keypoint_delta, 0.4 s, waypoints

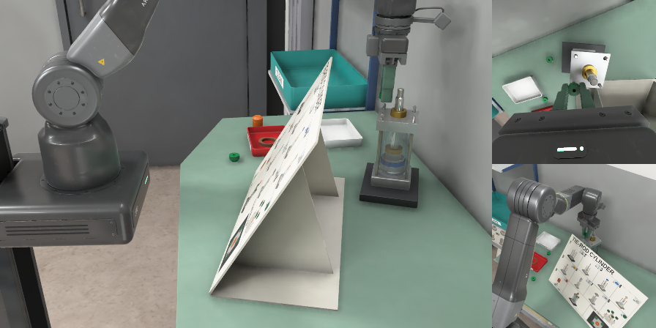R 271 338 1006, 0 100 0, -14 0 -99, 21. Base. Camera 531, -1 44 90, 100 2 0

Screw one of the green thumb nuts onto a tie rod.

R499515501498499478504499520 B500500500
